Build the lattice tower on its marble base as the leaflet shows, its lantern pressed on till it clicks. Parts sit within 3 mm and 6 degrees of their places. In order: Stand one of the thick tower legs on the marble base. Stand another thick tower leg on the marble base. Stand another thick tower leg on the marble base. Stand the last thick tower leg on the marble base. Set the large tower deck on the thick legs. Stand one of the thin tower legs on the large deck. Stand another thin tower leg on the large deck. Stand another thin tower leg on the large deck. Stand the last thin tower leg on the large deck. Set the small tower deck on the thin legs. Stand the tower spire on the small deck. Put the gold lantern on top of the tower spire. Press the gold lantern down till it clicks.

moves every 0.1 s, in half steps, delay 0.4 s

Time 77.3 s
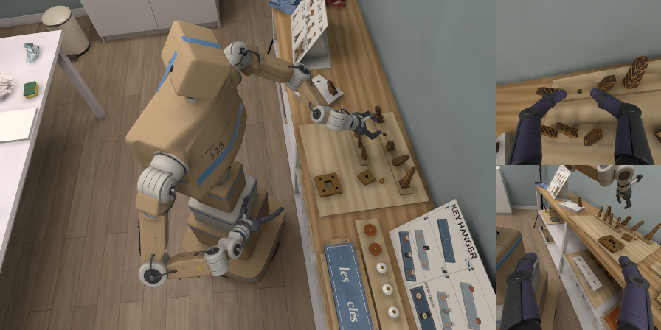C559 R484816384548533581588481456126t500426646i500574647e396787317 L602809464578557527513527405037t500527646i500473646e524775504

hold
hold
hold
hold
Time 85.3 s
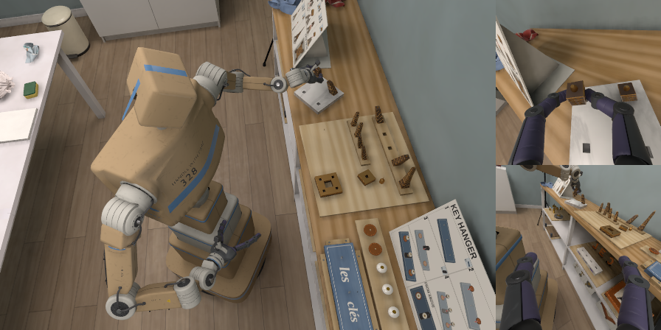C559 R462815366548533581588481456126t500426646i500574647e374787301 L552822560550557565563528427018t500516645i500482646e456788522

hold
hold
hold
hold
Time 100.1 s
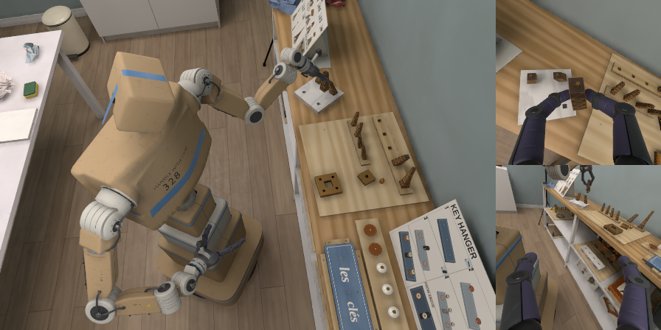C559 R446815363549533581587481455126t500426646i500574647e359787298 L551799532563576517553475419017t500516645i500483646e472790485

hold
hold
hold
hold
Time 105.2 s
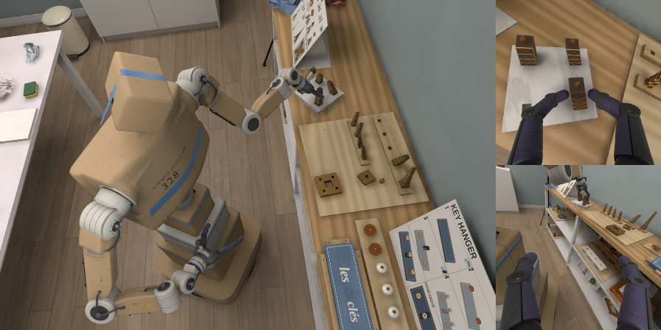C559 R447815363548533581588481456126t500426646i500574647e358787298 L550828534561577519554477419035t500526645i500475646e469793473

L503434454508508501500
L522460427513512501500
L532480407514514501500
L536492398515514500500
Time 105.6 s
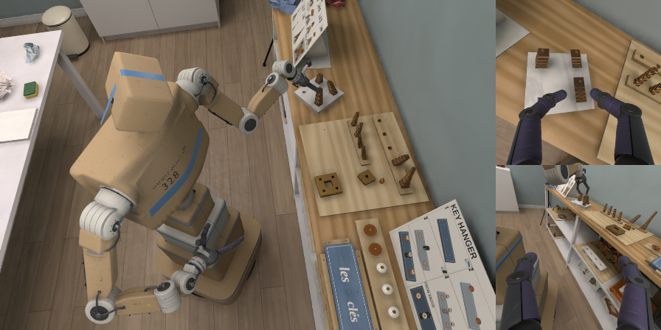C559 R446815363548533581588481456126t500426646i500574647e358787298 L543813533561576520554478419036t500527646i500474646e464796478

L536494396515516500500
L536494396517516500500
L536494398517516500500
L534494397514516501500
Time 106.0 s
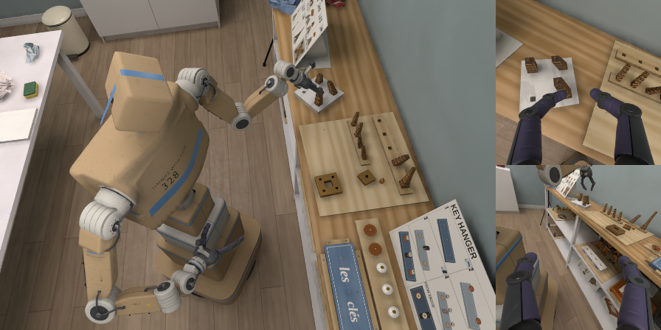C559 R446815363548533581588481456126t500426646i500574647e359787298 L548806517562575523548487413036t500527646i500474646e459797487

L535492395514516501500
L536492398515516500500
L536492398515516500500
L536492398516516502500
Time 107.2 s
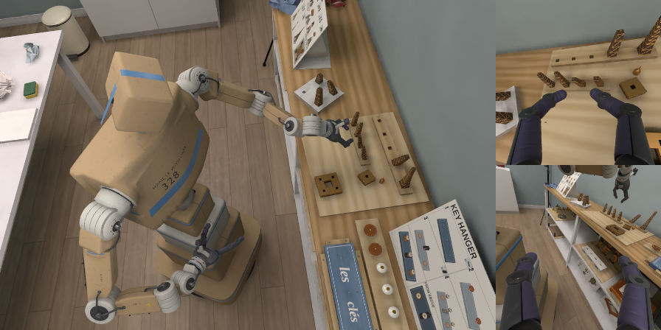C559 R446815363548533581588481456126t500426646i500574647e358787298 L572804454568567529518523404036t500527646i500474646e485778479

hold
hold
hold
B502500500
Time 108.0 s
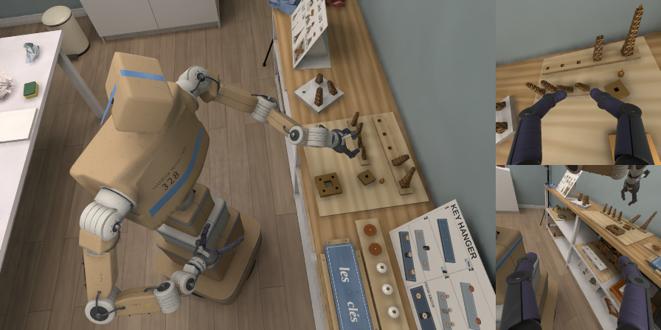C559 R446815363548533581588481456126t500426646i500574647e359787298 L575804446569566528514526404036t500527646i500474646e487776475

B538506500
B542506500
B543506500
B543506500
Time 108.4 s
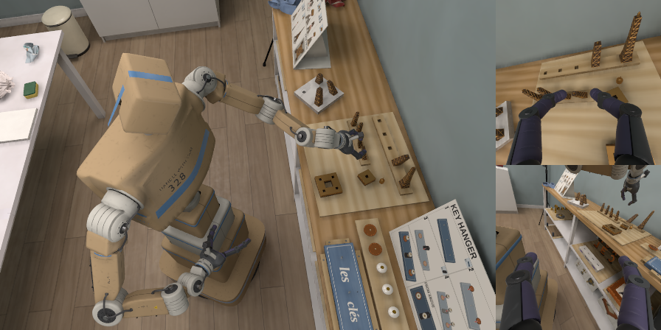C559 R456815360548533581588481455126t500426646i500574647e369787295 L585804443569566529514527405036t500527646i500474646e497776471

B540506501
B535506501
B528505500
B519503500
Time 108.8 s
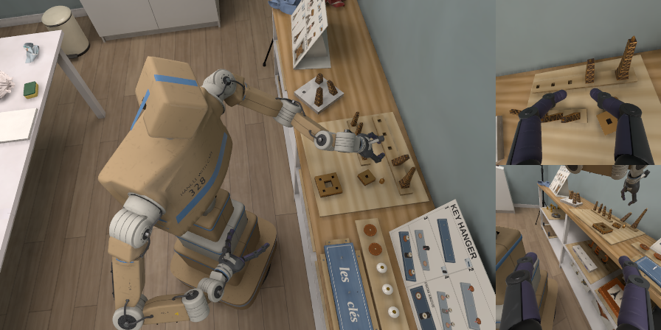C559 R474815355548533581588481455126t500426646i500574647e385787291 L602804439569566529514527405036t500527646i500474646e514776467

B511501500
hold
hold
hold
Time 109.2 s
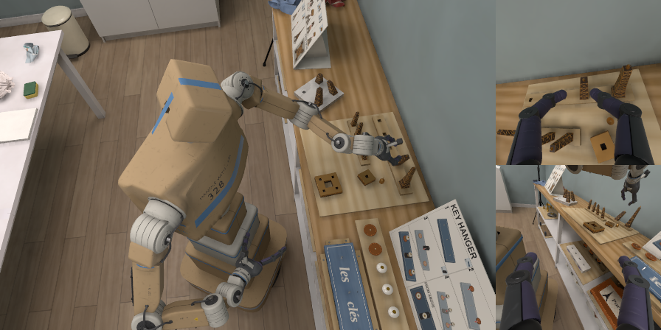C559 R486815352548533581588481456126t500426646i500574647e397786288 L614804436569566529514527405036t500527646i500474646e526776465

hold
L502504501
L507524505
L514550508500502500500
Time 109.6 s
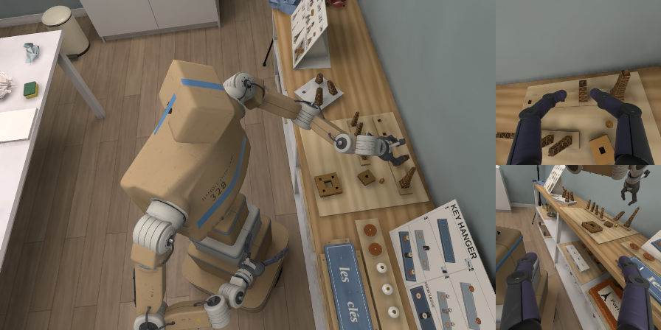C559 R486815352548533581588481456126t500426646i500574647e398787287 L615804435569566529514527405036t500527646i500474646e527776464

L523568513
L528576517
L526568521
L522556520
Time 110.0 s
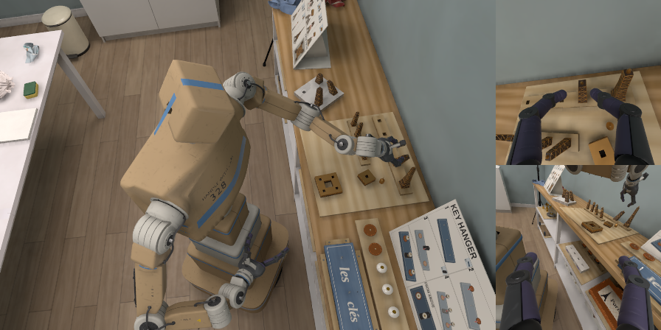C559 R486815352548533581588481456126t500426646i500574647e398787287 L617809436569566529514527405036t500527646i500474646e525777462

L518542515
L513528511
L504514506
hold
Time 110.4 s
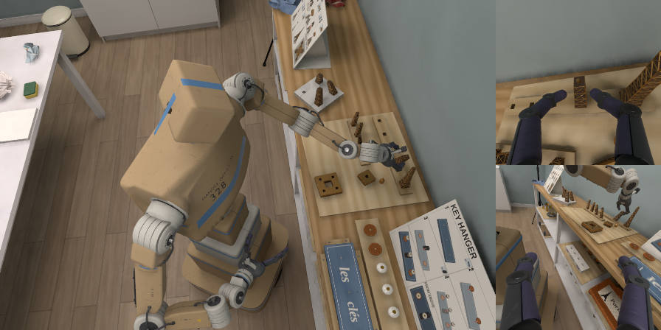C559 R486815352548533581588481456126t500426646i500574647e398787287 L623824440569566529514527405036t500527646i500474646e524779457

hold
hold
hold
L499496502
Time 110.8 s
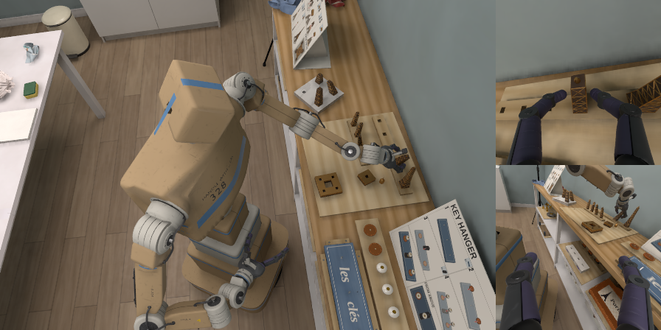C559 R486815352548533581588481456126t500426646i500574647e398787287 L624829441569566529513527405036t500527646i500474646e524778455

hold
L499496502
hold
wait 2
L497496501t500495500i500504500
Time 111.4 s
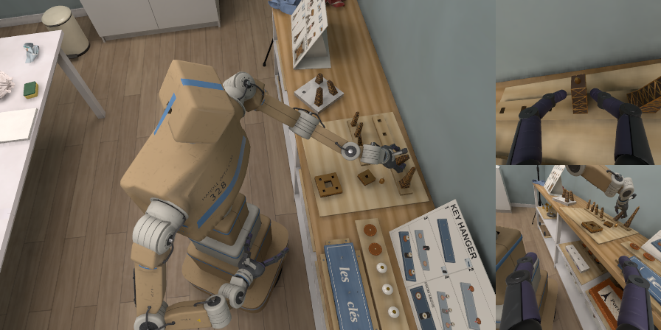C559 R486815352548533581588481456126t500426646i500574647e398787287 L625829441569566529513527405036t500527646i500474646e524778454

L496494499
Lt500495500
L497496501t500495500i500504500
Lt500495500i500504500
Lt500495500
Lt500495500i500504501
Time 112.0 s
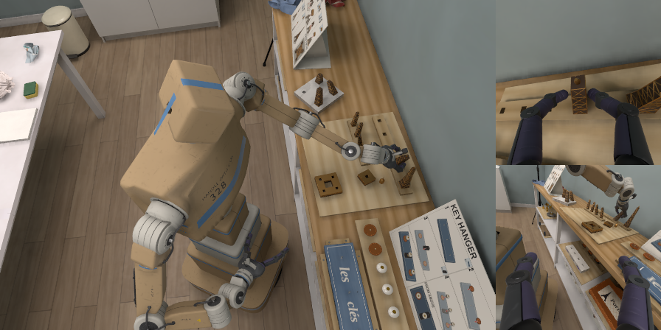C559 R486815352548533581588481456126t500426646i500574647e398787287 L625828441569566528513527405028t500522646i500477646e524778454

Lt500499500i500501500
Lt500490496i500515495
L497496503t500481490i500529486
L497484503t500474486i500537479
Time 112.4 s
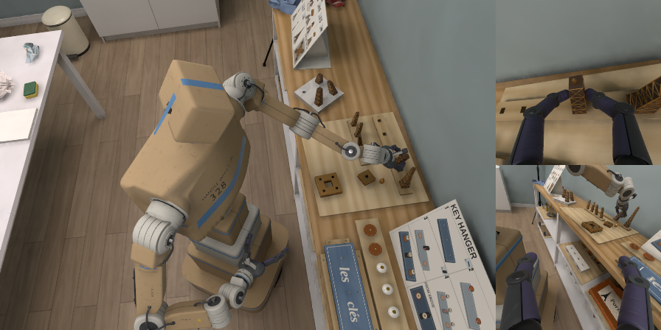C559 R486815352548533581588481456126t500426646i500574647e398787287 L625828441569566528513527405021t500517646i500480647e525778454

L497468501
L497448501t500475487i500537479
L497432501e510490523
L497416501e515484523
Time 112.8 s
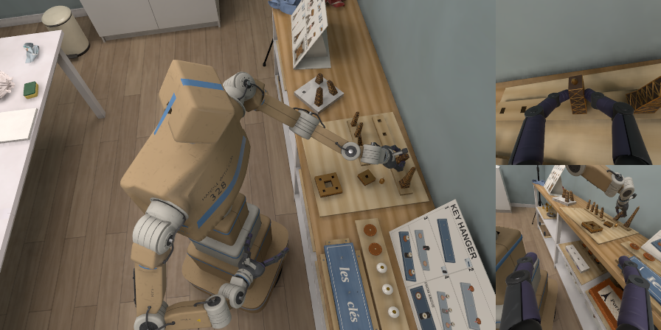C559 R486815352548533581588481456126t500426646i500574647e398787287 L625827441569566528513527405017t500515645i500482646e524778455

L497406507e515480521
L487418538500496500500
L476444572500490500500
L466470596500486500500
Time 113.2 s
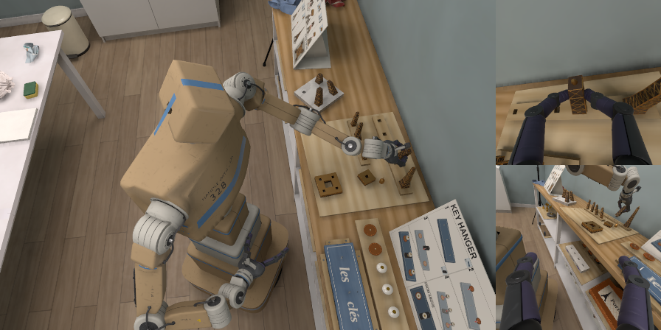C559 R486815352548533581588481456126t500426646i500574647e398787287 L625815441570566528513527405016t500515645i500482646e526777460

L465486605500486500500
L465492606500486500500
L465492606500484500500
L464490608502484501500
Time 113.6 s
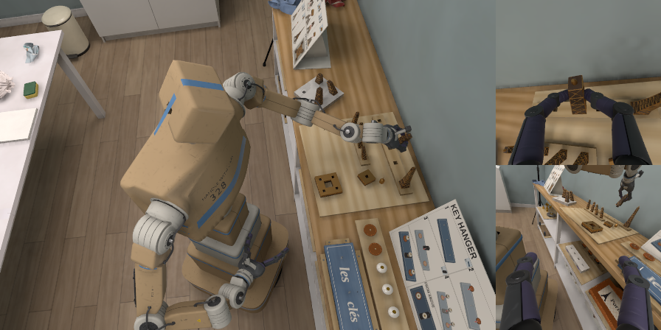C559 R486815352548533581588481456126t500426646i500574647e398787287 L620802454568566532519527405016t500515645i500482646e525777471

L465490606502484501500
L465492606500484500500
L465492606500484500500
L469492591502486501500
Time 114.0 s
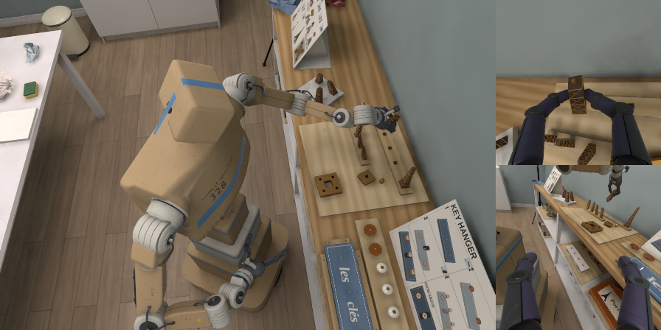C559 R486815352548533581588481456126t500426646i500574647e398787287 L613801476565566538528526408016t500515645i500482646e519780485

L473492573502490501500
L484494541500494500500
hold
hold
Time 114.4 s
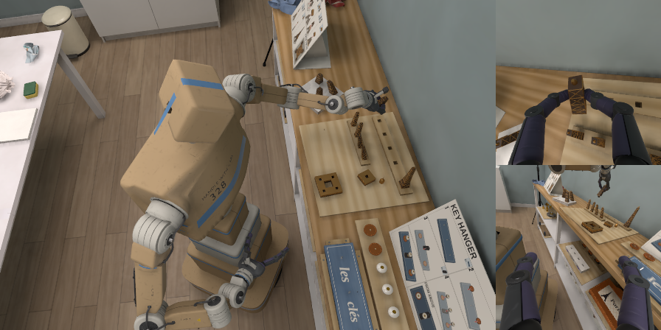C559 R486815352548533581588481456126t500426646i500574647e398787287 L606800498560566545537526411016t500515645i500482646e512782494

hold
hold
hold
hold
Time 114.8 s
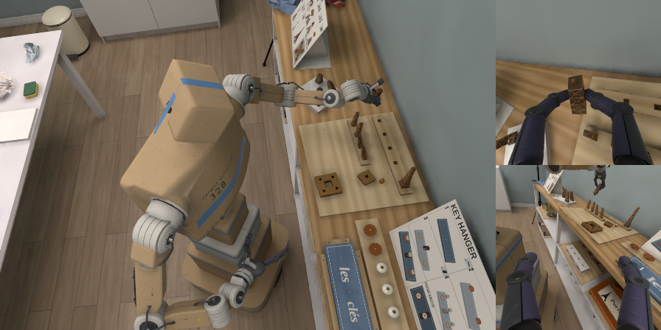C559 R486815352548533581588481456126t500426646i500574647e398787287 L604799503559566546540526412016t500515645i500482646e510783495

L496496499
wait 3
B497499505
B486497518
B472494535
L488492502501500498500 B460491549
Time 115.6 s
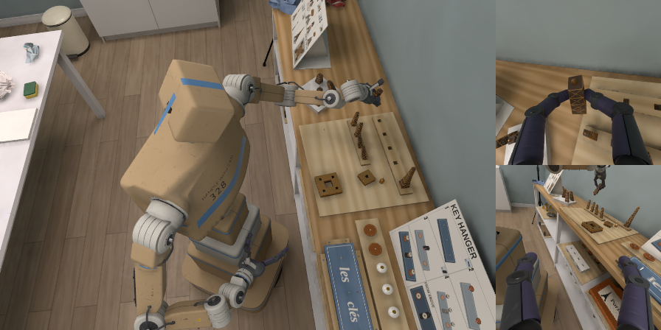C559 R486815352548533581588481456126t500426646i500574647e398787287 L604799503559566546540526412016t500515645i500482646e510782495

B451489560
B449489563
B454490558
B464492546
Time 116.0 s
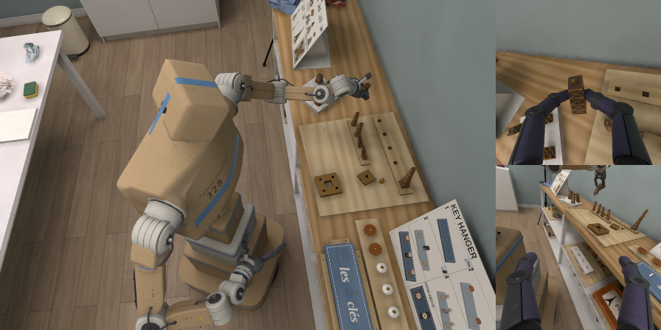C559 R480815359541533585591481464126t500426646i500574647e398786286 L584800520554566552548527416016t500515645i500482646e490782504

B476495530
hold
hold
hold
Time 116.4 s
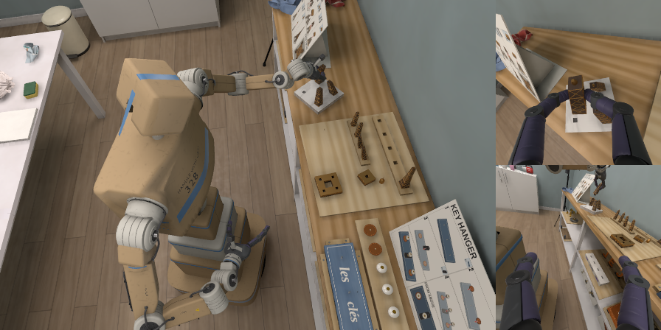C559 R467815370526533591596481479126t500426646i500574647e399787285 L543799546545566560561526425016t500515645i500482646e454782515

hold
hold
hold
hold
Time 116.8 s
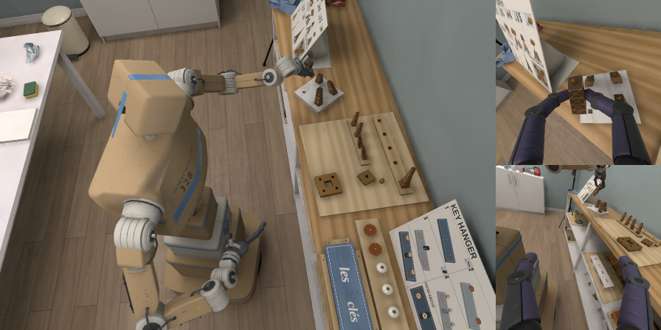C559 R466816371524533591596481481126t500426646i500574647e399787285 L538800548544566561562527426016t500515645i500482646e449782516

hold
L500520497502500501500t500476488i500537478
L502544497503500502500
L502562497502500504500
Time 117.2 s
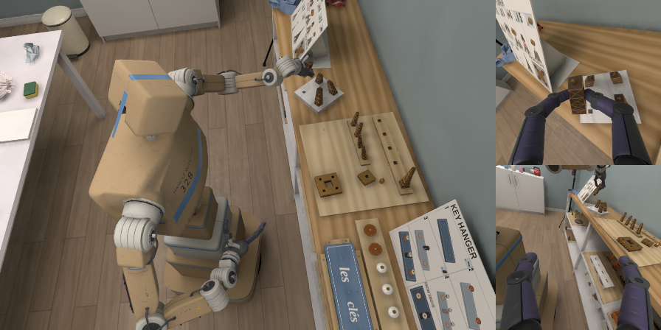C559 R465815371524533591596481481126t500426646i500574647e398787285 L538799548544566561562527426016t500515645i500482646e449782516

L502568497
L500570497502500501500
L497562498
L497550498
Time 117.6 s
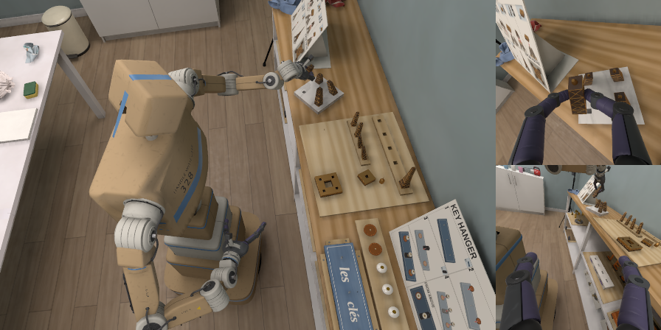C559 R466815371524533591596481481126t500426646i500574647e398787285 L539808548543566562562529427016t500515645i500482646e449784514

L497536498
L498518499
hold
hold
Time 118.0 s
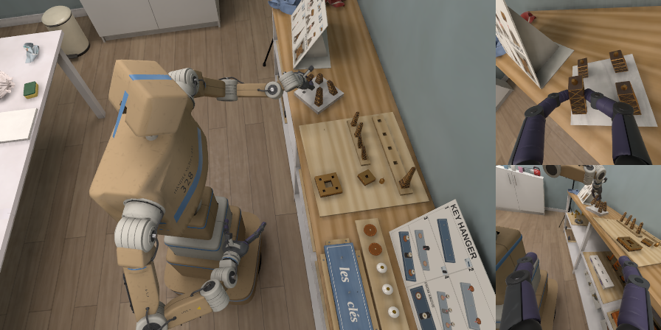C559 R466815371524533591596481481126t500426646i500574647e398787285 L539822548542566562562530427016t500515645i500482646e448788510

hold
hold
L496496499
hold
hold
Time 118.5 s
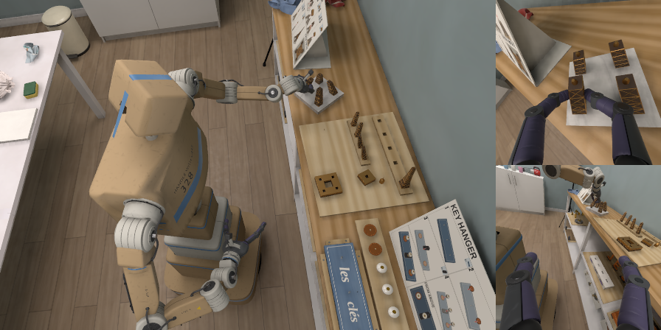C559 R466815371524533591596481481126t500426646i500574647e398787285 L539825548542566562561530427016t500515645i500482646e448788509

L497496500
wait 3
L497498500
L497500500498502499500
L498504499
L498506499
L497506500
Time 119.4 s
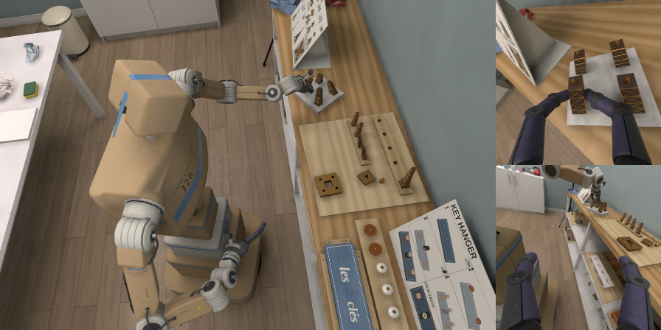C559 R466815371524533591596481481126t500426646i500574647e398787285 L539825548542566562561530427016t500515645i500482646e448788509

L498506499
L498506499
L498508499
L496508499
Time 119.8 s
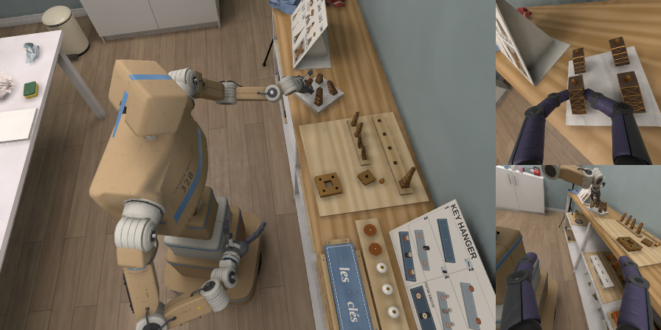C559 R466815371524533591596481481126t500426646i500574647e398787285 L539826548543566561561529426016t500515645i500482646e447789508

L497506498
hold
hold
L497502500
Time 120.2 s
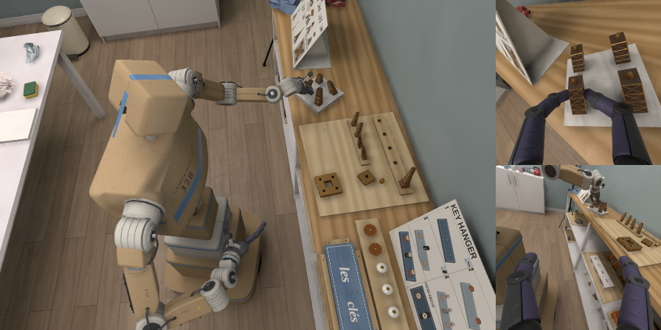C559 R466815371524533591596481481126t500426646i500574647e398787285 L539829548543566561561529426016t500515645i500482646e447790507

hold
Lt500482492i500529485
L498500499t500494498i500511497
L498496499500500500500t500501500i500499500
Lt500503500i500497500
Lt500505500i500496500
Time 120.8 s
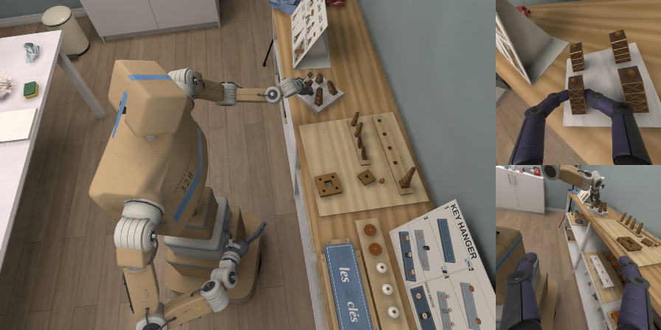C559 R466815371524533591596481481126t500426646i500574647e399787285 L539829548543566562561529426017t500515645i500482646e447790507

Lt500510500i500492500
L497492498
L493474490i500497500
L489454479
L483434467e496480535
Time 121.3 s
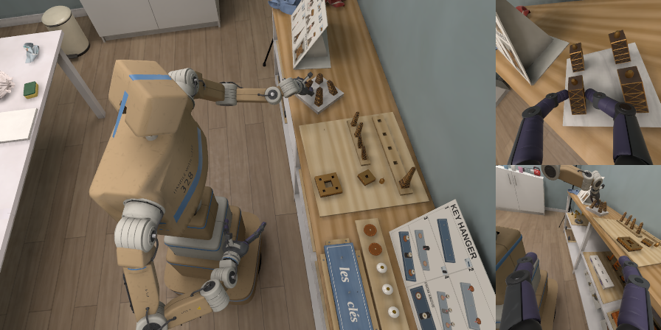C559 R466815371524533591596481481126t500426646i500574647e399787285 L539829548543566562561529426028t500521646i500477646e447790507

L482422461
L485422471
L490432483
L494456491
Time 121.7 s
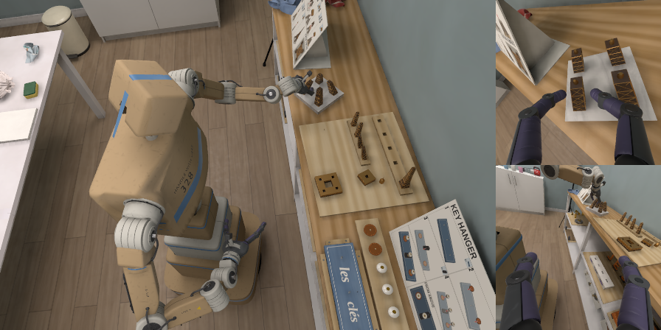C559 R466815371524533591596481481126t500426646i500574647e398787285 L537821544544566562561529426037t500527646i500473646e446788511

hold
L498494499
hold
L498496496t500507500i500493500
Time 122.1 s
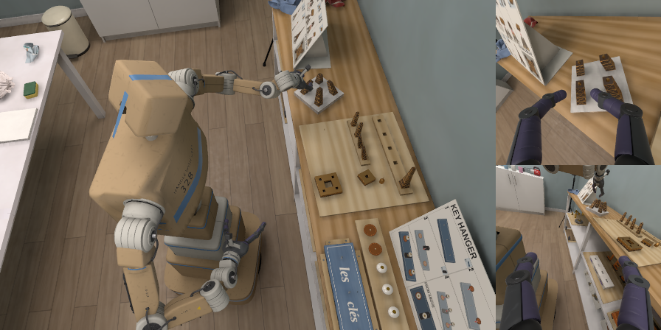C559 R466815371524533591596481481126t500426646i500574647e399787285 L535808539543566562561529426037t500527646i500474646e447782518

L499498472498504499500t500519500i500481500
L499502442497508498500t500529500i500470500
L498506413495510496500t500528500i500470500
L499506399494512495500
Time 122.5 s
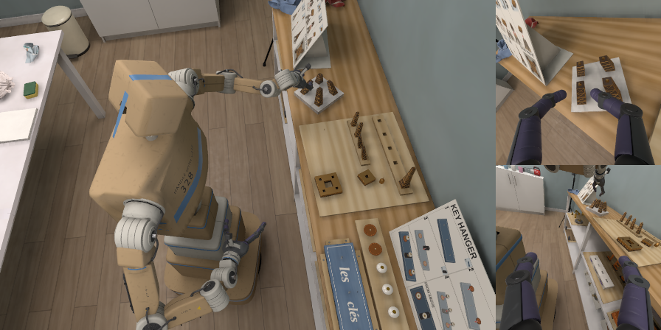C559 R466815371524533591596481481126t500426646i500574647e399787285 L535808539543566562561529426039t500528646i500473646e448782518

L499506392494514495500t500509500
L499506392492514494500
L499508392491514496500
L500508387491514496500i500499500
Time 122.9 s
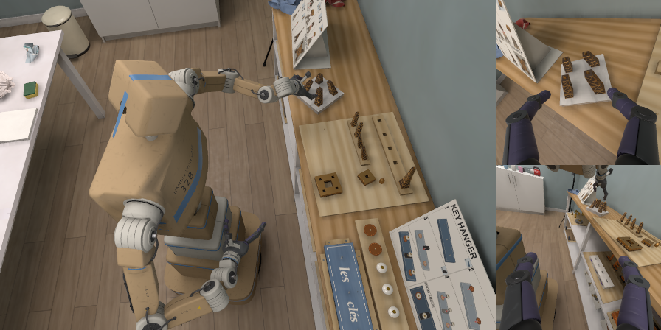C559 R466815371524533591596481481126t500426646i500574647e399787285 L536809522549566557556525421103t500560646i500441647e450780519

L501506390494514495500
L499506392494514495500
L499508392492514497500
L499508392491514496500
